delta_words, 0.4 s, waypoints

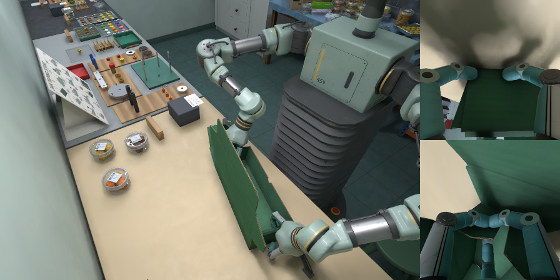R 44 766 645, -41 87 -27, 91 40 -7, 0, tips 0 -7 131, 5 2 131, -12 2 133. L 199 787 338, -16 89 43, -65 23 -72, 48, tips 0 29 133, 26 -14 133, -31 -18 135. Base. Camera 805, -1 72 70, 100 2 0

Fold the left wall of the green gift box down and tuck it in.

R left 1 down 7 away 2 tipaway 0 open 9t500515487i481490480m525490478 L left 4 down 9 near 2 cw 2 close 16t500503500i493503499m502501500 B500500500
